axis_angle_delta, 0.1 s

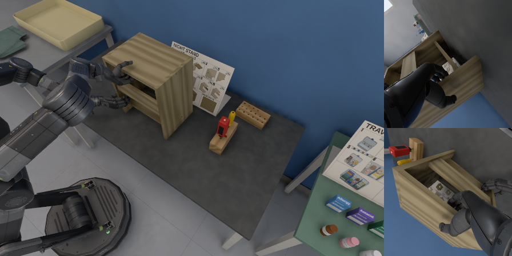R 597 94 392, 98 18 0, 3 -16 -99, 46, tips 15 16 124, 21 77 125, 4 77 125, -12 78 121, -28 79 109. L 547 243 107, 94 32 -16, -29 94 15, 46, tips 15 -16 124, 21 -77 125, 4 -78 125, -13 -78 122, -27 -79 110. Base. Camera 375 -688 1050, 32 46 -83, 82 -57 0

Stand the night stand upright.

right position: -0.1 -0.1 0.0; gripper: 4.6; thumb: 0.0 0.0 0.0; index: 0.0 0.0 0.0; middle: 0.0 0.0 0.0; ring: 0.0 -0.1 0.0; little: 0.0 0.0 0.0
left position: 0.1 -0.1 0.1; gripper: 4.7; thumb: 0.0 0.0 0.0; index: 0.0 0.0 0.0; middle: 0.0 0.1 0.0; ring: 0.0 0.0 0.0; little: 0.0 0.0 0.0
base: 0.0 0.0 0.0
